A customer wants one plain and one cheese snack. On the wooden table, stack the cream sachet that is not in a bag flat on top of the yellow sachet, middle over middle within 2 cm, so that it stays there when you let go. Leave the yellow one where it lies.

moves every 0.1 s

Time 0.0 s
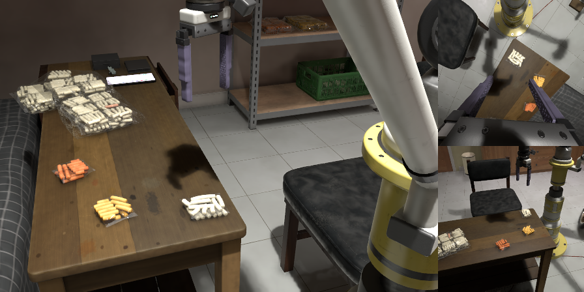C529 R495568429500600500429500429080e529450397

hold
R500502500500499500500
R500505499500497500500
R499510497500493500500
R499515496500489500500
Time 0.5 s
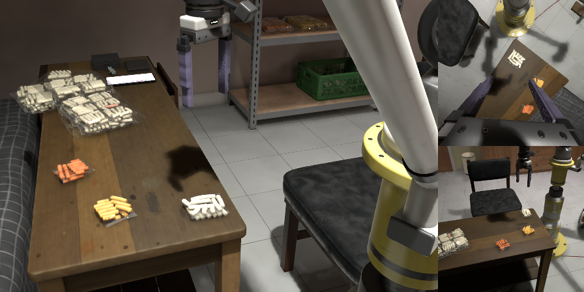C529 R494571429500600500435500424080e528451398

R499519496500486500500
R500523495500483500500
R499525495500482500500
R499525495500482500500
R499525495500482500500
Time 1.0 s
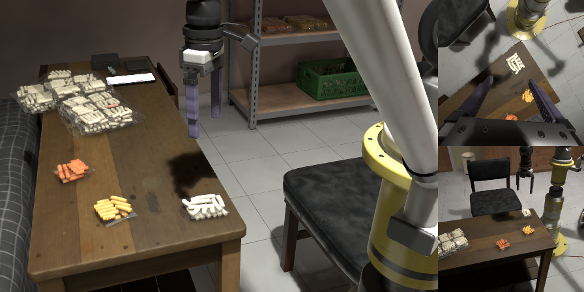C529 R494584426500600500463500407080e522458401

R499524496500482500500
R499525496500482500500
R499525496500482501500
R500525496500483501500
R500525497500483500500
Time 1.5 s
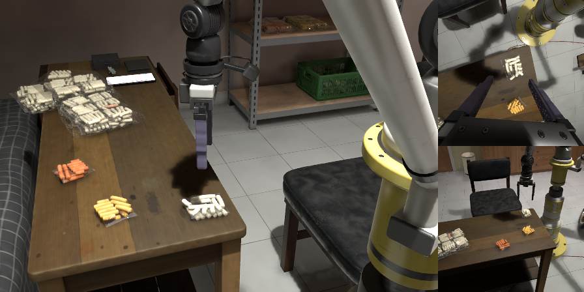C529 R494598424500600500496500400080e516467405

R499525497500482500500
R499525497500482500500
R499523497501484500500
R500521497501485500500
R500516498500488500500
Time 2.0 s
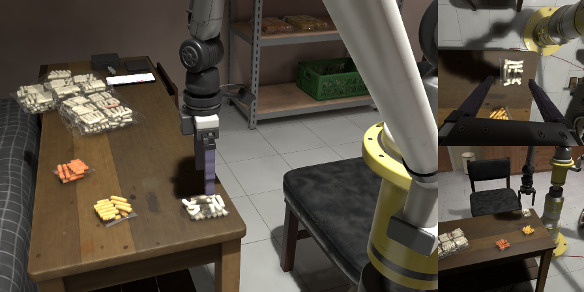C529 R494611422500600500527500404080e510477408

R500510499500493500500
R500506500500496500500
hold
R500500500
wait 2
R500503500
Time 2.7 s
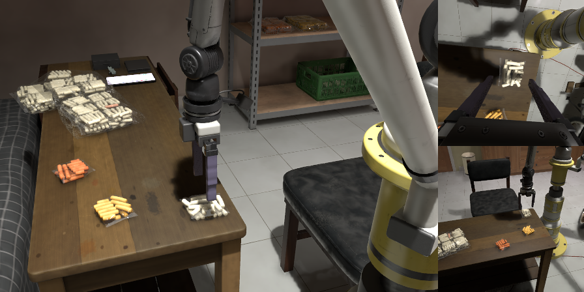C529 R494613422500600500532500405080e509480409

R500509499
R500517499500501500500
R499524499
R499523500
R500518500
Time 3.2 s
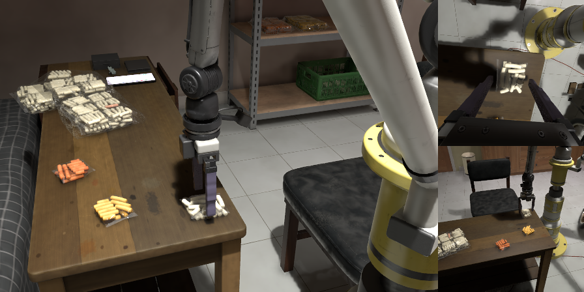C529 R493622422501600500531500405080e506488411

R500512500
R500508500
R500504500
hold
hold
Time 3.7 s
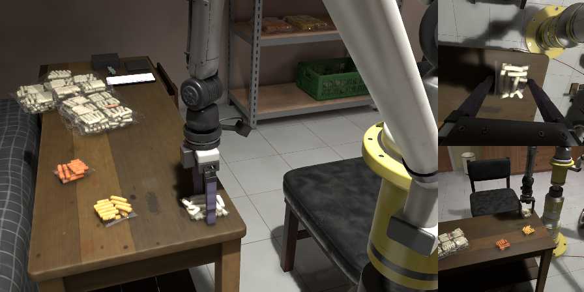C529 R493626422500600500531500405080e505492412

R500500500500500500481
hold
hold
hold
hold
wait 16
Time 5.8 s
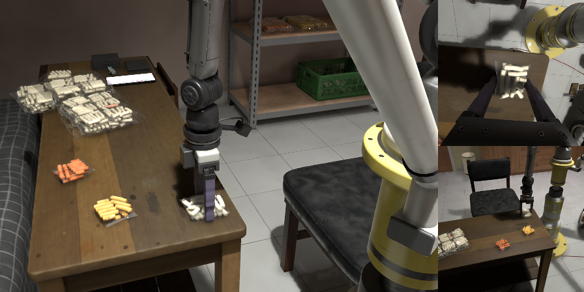C529 R493626422500600500531500405061e505492412

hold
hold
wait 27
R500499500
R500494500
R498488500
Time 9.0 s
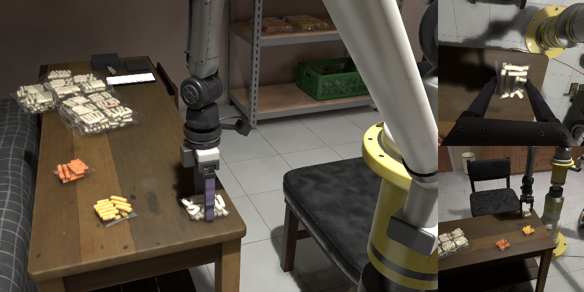C529 R493625422500600500531500405061e505491412

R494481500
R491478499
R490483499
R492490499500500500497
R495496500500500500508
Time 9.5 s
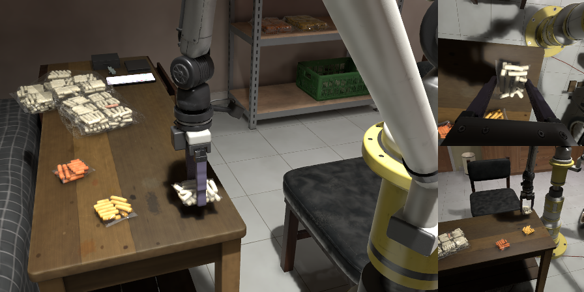C529 R489616421500600500531500405063e506484408

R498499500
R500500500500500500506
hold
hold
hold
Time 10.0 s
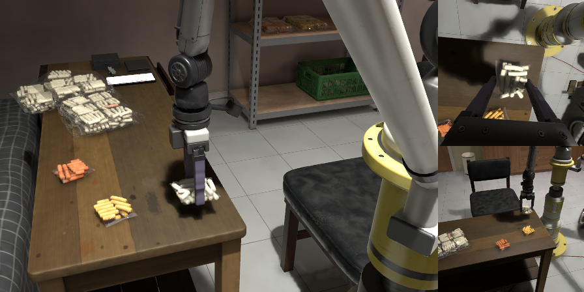C529 R489616421500600500531500405059e506484408

hold
hold
R495499500
R494499499
hold
R500500500
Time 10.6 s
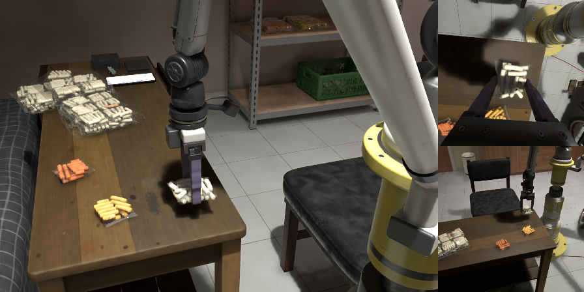C529 R487616421500600500531500405059e505484408

R500500500
hold
R498500500
R493499499
R484497498
R473496498
R463496497
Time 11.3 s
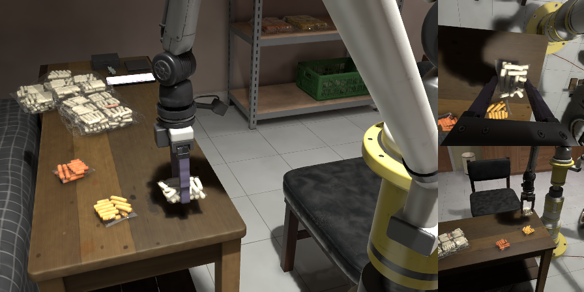C529 R480615420500600500531500405059e502484405

R454496496
R451499496
R451504496
R456508496
R468513497
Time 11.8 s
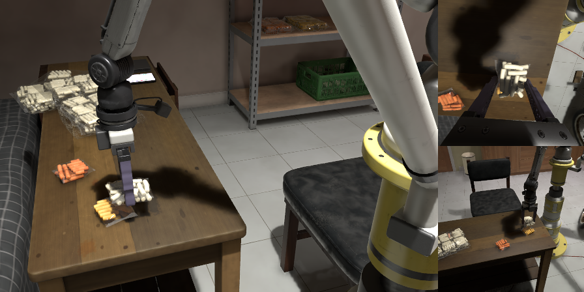C529 R455616418501600500531500405059e492493399

R481515498
R491512499
R496507500
hold
hold
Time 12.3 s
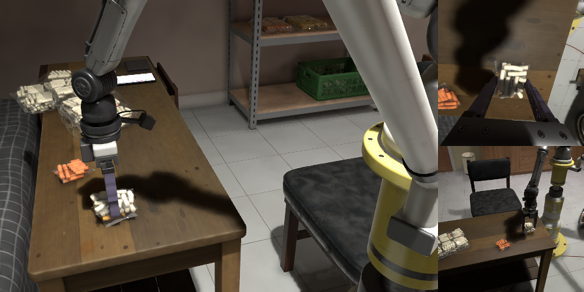C529 R449621417501600500531500405059e488500398

hold
hold
R500500500500500500521
hold
hold
hold
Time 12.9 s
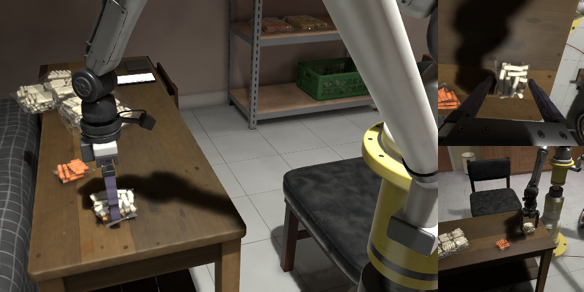C529 R450621417500600500531500405080e489499399

R500498500
R501492500
R501483500
R502472499
R503463498
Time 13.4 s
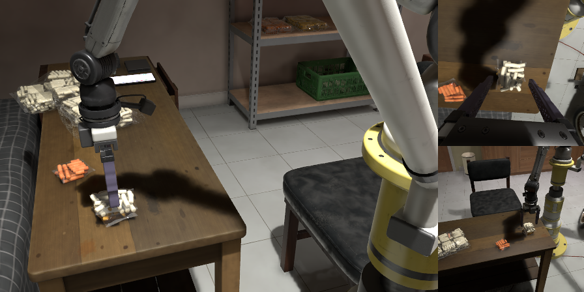C529 R450611417500600500531500405080e490493398

R506460497
R507464497
R506475497
R504486498
hold
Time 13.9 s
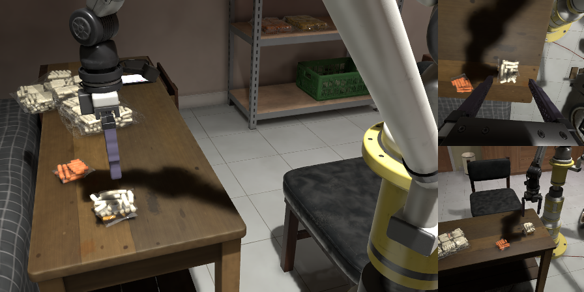C529 R453597416500600500531500405080e496479395

hold
R500500500
hold
hold
hold
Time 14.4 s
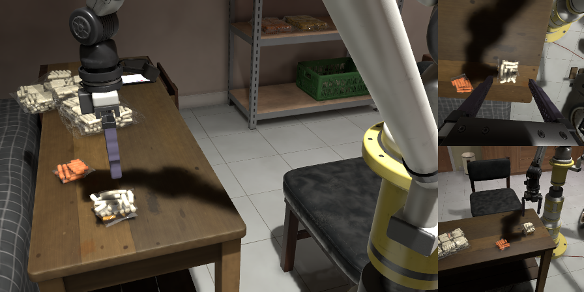C529 R453597416500600500531500405080e496479395

hold
hold
hold
hold
hold
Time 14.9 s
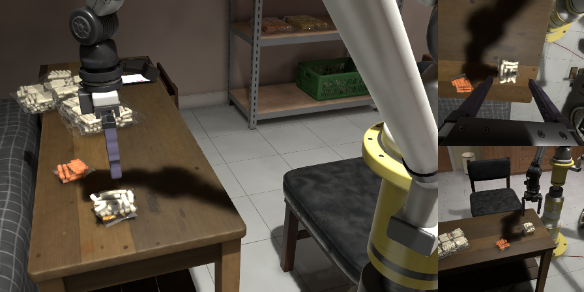C529 R453597416500600500531500405080e496479395

done
